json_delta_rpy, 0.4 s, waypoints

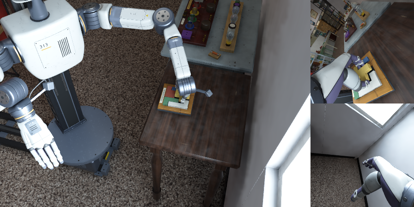R 599 -245 334, 0 0 -100, 100 0 0, 96, tips 15 -12 123, 21 106 124, 4 106 125, -13 107 122, -28 104 102. L 538 401 57, -13 -9 -99, 63 -77 -1, 42, tips 15 -17 124, 24 -75 126, 6 -75 125, -10 -43 56, -22 -41 51. Camera 1203 -284 1209, -49 38 -79, 61 79 0

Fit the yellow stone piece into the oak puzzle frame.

{"right": {"position": {"x": 0.1, "y": 0.1, "z": -0.1}}, "left": {"position": {"x": 0.2, "y": -1.9, "z": -3.8}, "rotation": {"roll": -0.1, "pitch": 0.0, "yaw": -0.1}, "grip": 0.29, "thumb": {"thumb_x": 0.8, "thumb_y": -14.3, "thumb_z": -1.9}, "index": {"index_x": -0.8, "index_y": 7.5, "index_z": -1.1}, "middle": {"middle_x": -0.3, "middle_y": 7.7, "middle_z": -2.0}, "ring": {"ring_x": -0.1, "ring_y": -0.3, "ring_z": -0.2}, "little": {"little_x": 0.4, "little_y": 0.0, "little_z": 0.0}}}
